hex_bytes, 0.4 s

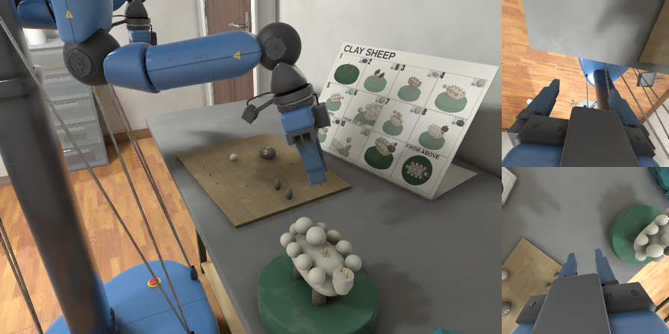R 107 318 578, 30 94 -16, -21 -10 -97, 37. L -326 253 1090, -7 100 -2, 39 0 -92, 94. Base. Camera 454, -2 47 88, 100 4 0

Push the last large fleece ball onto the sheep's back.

76E34F86C9036BD4EF9C8800800800800800800000800800800
